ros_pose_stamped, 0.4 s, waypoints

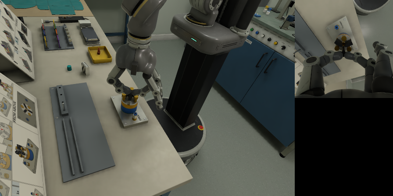R 567 227 951, 0 -1 -100, -79 62 -1, 3, tips 0 -15 157, 30 94 177, 0 11 159, -30 96 176. Base. Camera 841 601 1357, -51 -55 -66, -81 56 16
pose: {position: {x: 0.5668, y: 0.2269, z: 0.9507}, orientation: {x: 0.437, y: -0.899, z: 0.004, w: 0.001}}
gripper: {position: 0.0030}
thumb: {thumb_x: 0.0000, thumb_y: -0.0150, thumb_z: 0.1573}
index: {index_x: 0.0303, index_y: 0.0945, index_z: 0.1766}
middle: {middle_x: 0.0000, middle_y: 0.0113, middle_z: 0.1593}
ring: {ring_x: -0.0303, ring_y: 0.0959, ring_z: 0.1762}
base: {forward: 0.0000, left: 0.0000, turn_left: 0.000}

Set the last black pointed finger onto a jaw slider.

pose: {position: {x: 0.5657, y: 0.2252, z: 0.9567}, orientation: {x: 0.431, y: -0.902, z: 0.001, w: 0.003}}
gripper: {position: 0.0000}
thumb: {thumb_x: 0.0000, thumb_y: -0.0089, thumb_z: 0.1546}
index: {index_x: 0.0303, index_y: 0.0944, index_z: 0.1766}
middle: {middle_x: 0.0000, middle_y: 0.0011, middle_z: 0.1553}
ring: {ring_x: -0.0303, ring_y: 0.0958, ring_z: 0.1763}
base: {forward: 0.0002, left: 0.0001, turn_left: 0.000}
